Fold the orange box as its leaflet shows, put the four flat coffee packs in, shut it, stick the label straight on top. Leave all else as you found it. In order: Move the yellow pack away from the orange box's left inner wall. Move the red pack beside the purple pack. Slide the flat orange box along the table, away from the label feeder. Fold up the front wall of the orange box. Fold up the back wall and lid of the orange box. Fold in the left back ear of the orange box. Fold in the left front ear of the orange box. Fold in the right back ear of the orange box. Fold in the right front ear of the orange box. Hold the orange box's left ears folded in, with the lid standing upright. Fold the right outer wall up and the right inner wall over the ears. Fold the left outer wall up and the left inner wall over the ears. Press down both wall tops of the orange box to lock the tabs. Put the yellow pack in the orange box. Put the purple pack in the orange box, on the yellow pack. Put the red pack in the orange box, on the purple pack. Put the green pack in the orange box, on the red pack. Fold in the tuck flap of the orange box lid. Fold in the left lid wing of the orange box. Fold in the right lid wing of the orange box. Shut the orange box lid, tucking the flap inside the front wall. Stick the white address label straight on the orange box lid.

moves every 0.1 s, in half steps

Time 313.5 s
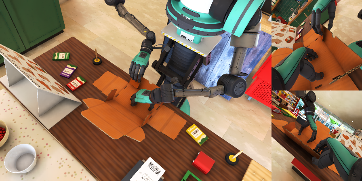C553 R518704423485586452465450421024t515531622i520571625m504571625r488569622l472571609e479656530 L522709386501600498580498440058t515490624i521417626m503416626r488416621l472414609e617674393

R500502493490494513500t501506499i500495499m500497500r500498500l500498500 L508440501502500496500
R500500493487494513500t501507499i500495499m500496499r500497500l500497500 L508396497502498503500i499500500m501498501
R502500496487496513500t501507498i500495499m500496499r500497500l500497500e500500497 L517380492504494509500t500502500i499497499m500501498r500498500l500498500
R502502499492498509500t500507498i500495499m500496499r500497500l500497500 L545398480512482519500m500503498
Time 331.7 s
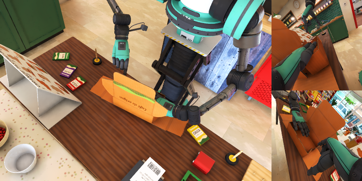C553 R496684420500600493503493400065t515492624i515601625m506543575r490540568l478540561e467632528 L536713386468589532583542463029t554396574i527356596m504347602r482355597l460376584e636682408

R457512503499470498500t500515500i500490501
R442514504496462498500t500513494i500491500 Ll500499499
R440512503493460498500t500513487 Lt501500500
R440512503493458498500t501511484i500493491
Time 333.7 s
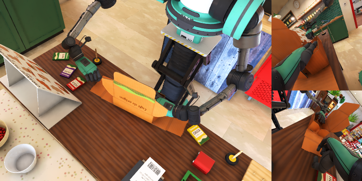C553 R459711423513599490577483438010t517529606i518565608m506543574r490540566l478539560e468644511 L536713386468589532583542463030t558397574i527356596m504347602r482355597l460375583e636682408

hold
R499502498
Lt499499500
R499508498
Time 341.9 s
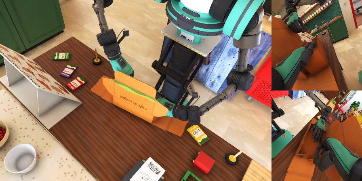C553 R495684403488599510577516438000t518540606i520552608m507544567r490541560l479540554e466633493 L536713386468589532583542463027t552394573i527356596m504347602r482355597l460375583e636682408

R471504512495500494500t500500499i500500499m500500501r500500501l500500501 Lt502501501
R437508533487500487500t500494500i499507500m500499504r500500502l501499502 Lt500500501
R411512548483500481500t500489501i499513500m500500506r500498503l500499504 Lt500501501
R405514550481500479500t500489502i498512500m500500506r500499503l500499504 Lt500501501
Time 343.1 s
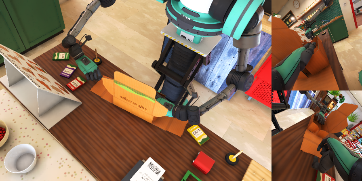C553 R459710423514598490576483438010t517529606i518565608m507544575r491540566l479539559e468643511 L536713386469589532583542463028t551395574i527356596m504347602r482355597l460375583e635682408

R499546498 Lt501500500
R502542496 Lt501500500
R507530492e504506492
R514514489e500500497
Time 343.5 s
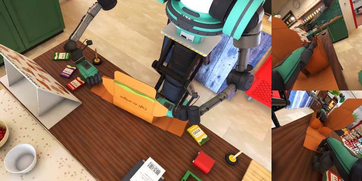C553 R460716422513599490576483438010t518529606i518565608m507544575r491540566l479539559e469646509 L536713386469589532583542463028t551394574i527356596m504347602r482355597l460375583e635682408

R525510486e502500499
R526510485
R528510484
R526510485t501499501
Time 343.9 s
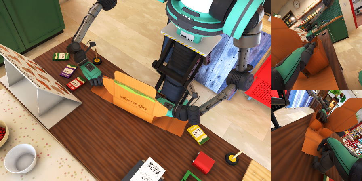C553 R464716420512599490577484438010t517529605i518565608m507544575r491540566l479539559e469646509 L536713386469589532583542463028t551394574i527356596m504347602r482355597l460375583e635682408

R521510489t501499502
hold
Lt500501501
hold
Rt502502501
hold
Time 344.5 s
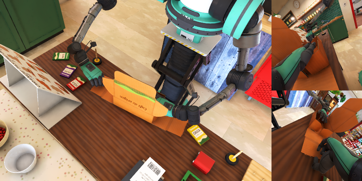C553 R465716420512599490577484438012t517527607i518565608m507544575r491540566l479539559e469646509 L536713386469589532583542463028t550395574i527356596m504347602r482355597l460375583e635682408

R511502494499500496500 Lt501500500
R505488494497500492500
R504474495493500490500t503504500
R505464494490500487500
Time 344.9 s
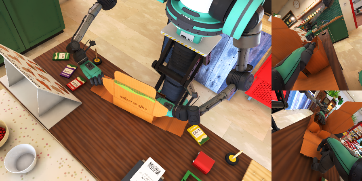C553 R465712419516598487576479438014t518525609i518565608m507544575r491540566l479539559e469646509 L536713386468589532583542463028t551395574i527356596m504347602r482355597l460375583e636682408

R510462493489500486500t502506498
R513466490488500484500t502507497
R517468489487500483500
R520470487485500481500t501508497
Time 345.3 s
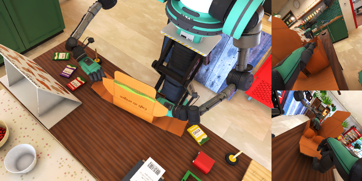C553 R466706418525595479573468440013t518526607i518565608m507544575r491540566l479539559e469646511 L536713386469589532583542463028t550394574i527356596m504347602r482355597l460375583e635682408

R523472485484500479500t501508497
R528476484485500481500
R529482483489500486500e501504502
R528488481t499499501
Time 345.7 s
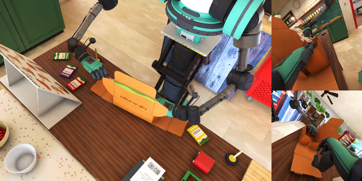C553 R472701415536589471569454444006t519534604i518565608m507544575r491540566l479539559e470648512 L536713386469589532583542463028t550394574i527356596m504347602r482355597l460375583e635682408

R527498482504500505500t499496502
R527508482515500516500
R517508487513500517500t499497501
hold
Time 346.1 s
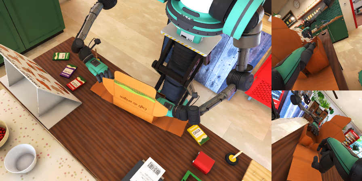C553 R477702412529593476572462442010t518530606i518565608m507544575r491540566l479539559e469646511 L536713386469589532583542463028t550394574i527356596m504347602r482355597l460375583e635682408

R500502497501500502500
hold
hold
hold
R473502513
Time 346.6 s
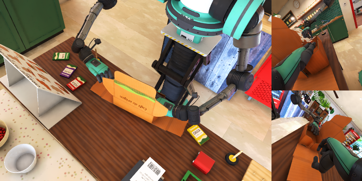C553 R477702412529593476572463441010t517529606i518565608m507544575r491540566l479539559e469646511 L536713386469589532583542463028t550394574i527356596m504347602r482355597l460375583e635682408

R445504530
R428510537
R433522534
R451544525
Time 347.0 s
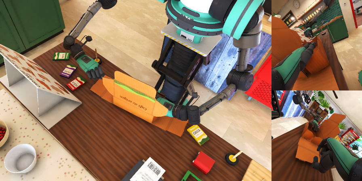C553 R464705420529593476572463441010t517529606i518565608m507544575r491540566l479539559e469646512 L536713386469589532583542463028t550394574i527356596m504347602r482355597l460375583e635682408

R470560513e506516478
R488558504e506516478
R500542497
R513522490
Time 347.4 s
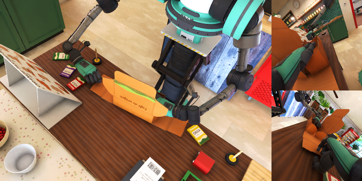C553 R461713421529593476572463442010t518529606i518565608m507544575r491540566l479539559e470649508 L536713386469589532583542463028t550394574i527356596m504347602r482355597l460375583e636682408

R521512489
R526512485
R526510485
R525504486
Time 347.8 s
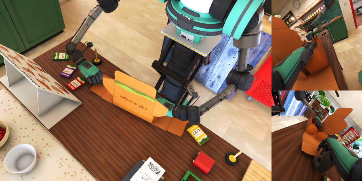C553 R465714419527593477572464441010t517529606i518565608m507544575r491540566l479539559e470649509 L536713386469589532583542463028t550394574i527356596m504347602r482355597l460375583e635682408

R526498485
R528490484t502501500
R527482482
R523478485t503502499 L502522503
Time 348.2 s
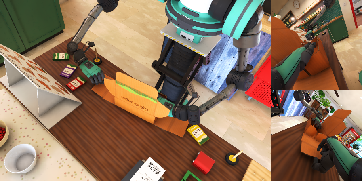C553 R468711417528593477572464441013t516527607i518565608m507544575r491540566l479539559e470649510 L536713386468589532582542463028t551395574i527356596m504347602r482355597l460375583e636682408

R522478486
Rt503503499
R512496493t503504499
Rt502504499
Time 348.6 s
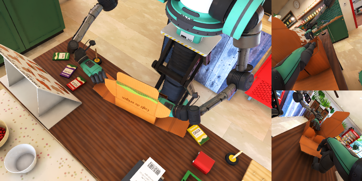C553 R469708417528593477572463441012t517528606i518565608m507544575r491540566l479539559e470648510 L536713386468589531582542463028t551395574i527356596m504347602r482355597l460375583e636682408

Rt502504500
hold
hold
R512496493
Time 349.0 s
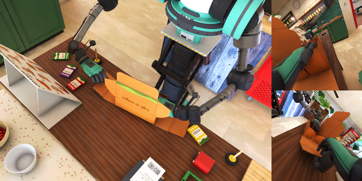C553 R470709417529593477572463441010t518529606i518565608m507544575r491540566l479539559e470648510 L536713386468589531582542463028t551395574i527356596m504347602r482355597l460375583e636682408

R515486493
R512476493499500498500
R514476492498500497500t500501500
R516478491498500497500
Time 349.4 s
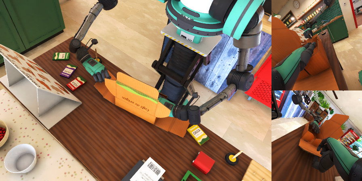C553 R473705415529592476572462442009t519530606i518565608m507544575r491540566l479539559e470647512 L536713386468590531583542463028t551395574i527356596m504347602r482355597l460375583e636682408

R517482489499500496500t499500500e497492502
R513488490499500496500e497492500
R507494492
hold
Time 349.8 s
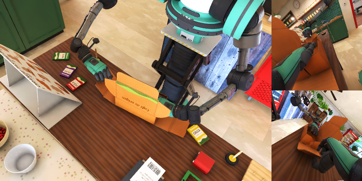C553 R475702414531592475571460442010t518529607i518565608m507544575r491540566l479539559e469646512 L536713386468589531583542463028t551395574i527356596m504347602r482355597l460375583e636682408

hold
R514486489501500502500
R528468481502500503500
R539458475505500506500t499501500
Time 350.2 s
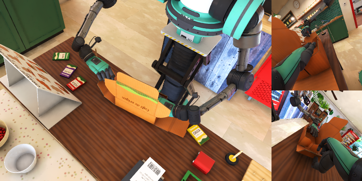C553 R478699413530592475571461442011t518529607i518565608m507544575r491540566l479539559e469645512 L536713386468589531583542463028t551395574i527356596m504347602r482355597l460375583e636682408

R542462473508500507500
R545470470509500508500r499500500
R548472468510500510500t500502498
R551478468513500513500
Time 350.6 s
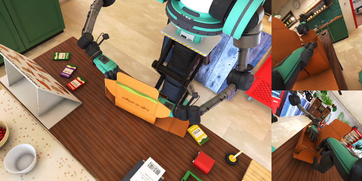C553 R486691408524595480574469440013t517527608i518565608m507545575r490540566l479539559e467642511 L536713386468589531582542463028t551395574i527356596m504347602r482355597l460375583e636682408

R554484466514500515500t501504498m499499499
R558492463515500516500t501504497e494482456
R559500462519502518500t502505497
R559510462520502520500t502506497
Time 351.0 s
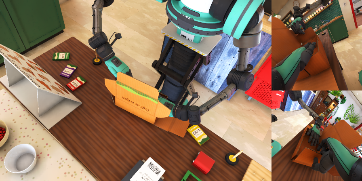C553 R498687401509599491577487438015t516526607i518565608m506546576r490540565l479539559e466638502 L536713386468589532582543463028t551395574i527356596m504347602r482355597l460375583e636682408

R553518464519502518500t503507497 Lt501500500
R533518477513502510500t503508496m500497498r501499501
hold
R498510497t503508496 Lt499500500
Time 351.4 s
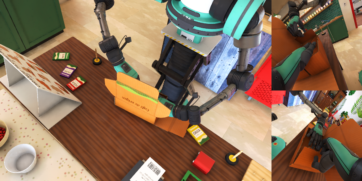C553 R504689398502600498578498437009t518530605i518565608m506544574r490540566l479539559e467637494 L536713386468589532582542463028t552395574i527356596m504347602r482355597l460375583e636682408

Rm501498499 Lt499500500
Rt501502499r500501500 Lt499500500
R480500507495500494500t500500501 Lt498499500
R447498526486500485500t500499502m500501500
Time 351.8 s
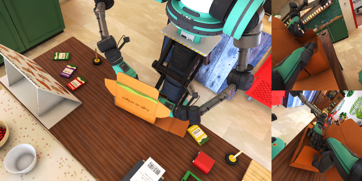C553 R503689399504600497578495437005t519533603i518565608m507542573r491540566l479539559e467637495 L536713386468589531583542463028t551394574i527356596m504347602r482355597l460375583e636682408

R419502542480500477500t500498502
R406516549478502471500t499497502 Lt501501500
R410530546479500473500t499497501e506518561 Lt502502501
R416546542482500476500m500501502e507520542
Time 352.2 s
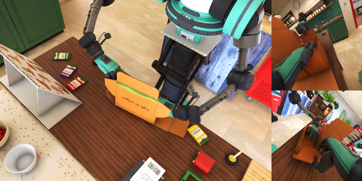C553 R486691408523596481574471440009t518530606i518565608m507543572r491541566l479539559e467641509 L536713386468589531583542463028t551395574i527356596m504347602r482355597l460375583e636682408

R424536538488500484500
R426510539
R435474540500498500500m499500502
R447450543504498505500
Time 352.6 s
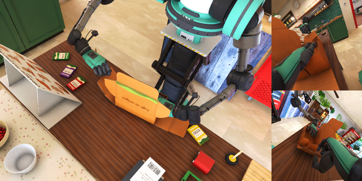C553 R472691416527594478573465441010t518530606i518565608m506544575r491541566l479539559e467641515 L536713386468590531583542463029t552395574i527356596m504347602r482355597l460375583e636682408

R466436548505496506500
R487430553505494506500
R498444544504494505500
R501472522m500500499
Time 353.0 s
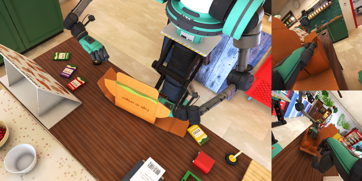C553 R470679426524595481576470442010t518530606i518565608m506543575r491541566l479539559e466634523 L536713386468590531583542463029t552395574i527356596m504347602r482355597l460375583e636682408

R500494503 Lt501500500
hold
hold
Lt499499499
Rt500497505i499504506m500500504
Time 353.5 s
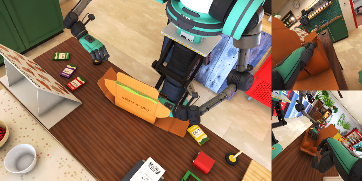C553 R470679426524595481576470442010t518530606i518565608m506543574r491541566l479539559e466634524 L536713386468590531583542463029t553395574i527356596m504347602r482355597l460375583e636682408

Rt500486514i498516515m499504521
Rt500472518i503530517m499525543
Rt499465512i505533509m500549544 Lt500500501
Rt499473503i506521501m501558528
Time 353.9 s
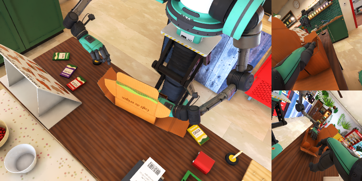C553 R470679426524595481576470442063t518503625i519596626m505565617r491541566l479539559e466634524 L536713386468590531583542463028t552394573i527356596m504347602r482355597l460375583e636682408

Rt498486499i504509499 Lt499501501
Rt498494498i503503499m501519500 Lt499501501
hold
hold
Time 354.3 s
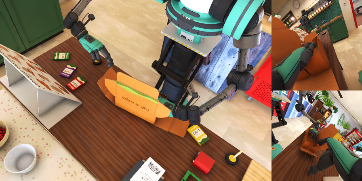C553 R470679426524595481576470442096t516488623i524605624m506606625r491541566l479539559e466634524 L536713386468590531583542463028t551395574i527356596m504347602r482355597l460375583e636682408

Rm500501500
R499500498
hold
hold
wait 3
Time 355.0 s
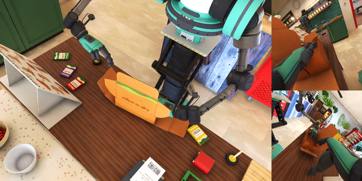C553 R470679426524595481576470442096t515488623i524606624m506607625r491541566l479539559e466634524 L536713386468590531583542463029t551395574i527356596m504347602r482355597l460375583e636682408

hold
hold
hold
hold
hold
Lt501500500
hold
Lt500500499
hold
Lt499500500
Lt503501501
Lt502501501
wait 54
R497502500t500503501i500498501m500497500
R494504502t500506501i500495501m500496500
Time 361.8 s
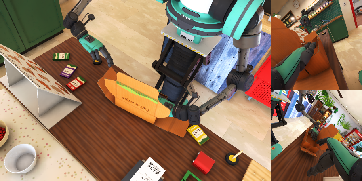C553 R469679426524595481576470442096t515489623i524605624m506605625r491541566l479539559e466634524 L536713386468590531583542463029t552395574i527356596m504347602r482355597l460375583e636682408

R491506502503500500500t500506501m500499500
R491504502t500511503i499494502m500497501r499500499
R491504502t500503501i500497500m500497500r499500500
R491504502t500504500i500495500m500495500
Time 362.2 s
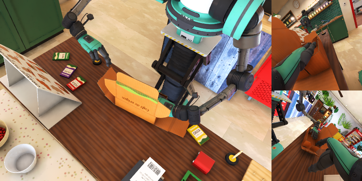C553 R468680427524596482576470442087t515497625i524598626m506601625r490540566l479539559e466634524 L536713386468590531583542463029t552395574i527356596m504347602r482355597l460375583e636682408

R491504502i500498499m500495500
R494504502501500502500t500502499i500497499m500495500
R494506502t500504500i500496500m500495500
R494506502t500505500i500495500m500495500
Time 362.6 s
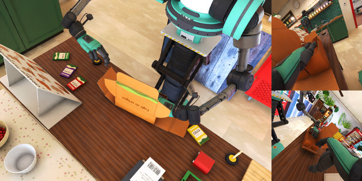C553 R467681428523596483576471442078t515501624i524593625m506595625r490540566l479539559e467634524 L536713386468590531583542463029t552395574i527356596m504347602r482355597l460375583e636682408

R491504502t500505500i500494500m500495500
R491504502t500505500i500495500m500495500
R491506502501500502500t500505500i500495500m500495500
R491506502t500505500i500495500m500495500e499494498
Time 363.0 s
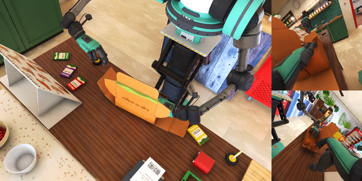C553 R465682429523596483576472442066t515507624i524587625m506589625r490540566l479539559e467634524 L536713386468590531583542463029t552395574i527356596m504347602r482355597l460375583e636682408

R493506500t500505500i500495500m500495500e498492497
R493506500t500504500i500495500m500495500
R494512502t500504500i500495500m500495500
R493514500t500504500i500495500m500495500
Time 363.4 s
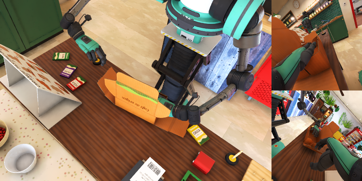C553 R464683430522596483576472442054t515512624i524580625m506583625r490540566l479539559e466633524 L536713386468590531583542463029t552395574i527356596m504347602r482355597l460375583e636682408

R493524498500498500500t500504500i500495500m500495500
R494538495t500504500i500495500m500495500
R497562492498496497500t500504500i500496500m500495500
R502578486495496494500t500499500i500503500m500501500
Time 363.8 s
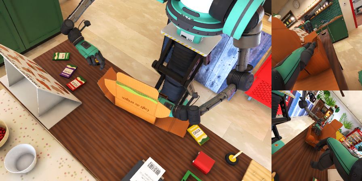C553 R464692429524595483577470444044t515517624i524575625m506577625r490540566l479539559e467636522 L536713386468590531583542463029t552395574i527356596m504347602r482355597l460375583e636682408

R521558474490496487500
R538524464485496481500
R547494459485490477500t500498500i500502500m500502500
R550486460486484478500
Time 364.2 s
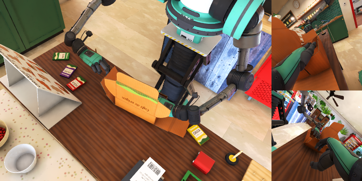C553 R472696422538589476575455452051t515514624i524579625m506580625r490540566l479539559e468643516 L536713386468590531583542463029t552395574i527356596m504347602r482355597l460375583e636682408

R552482460487484480500i500501500e505518464
R556486462488490481500e505516474
R558492463491496482500
R557500466492500483500
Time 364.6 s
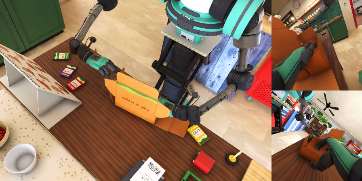C553 R484693415551582472571442460052t515513624i524580625m506580625r490540566l479539559e469647510 L536713386468590531583542463029t552395574i527356596m504347602r482355597l460375583e636682408

R558504463491500484500m501500500
R558506463492500486500
R559510462494500489500
R557510466t500502500i500499500m500498500e508514484
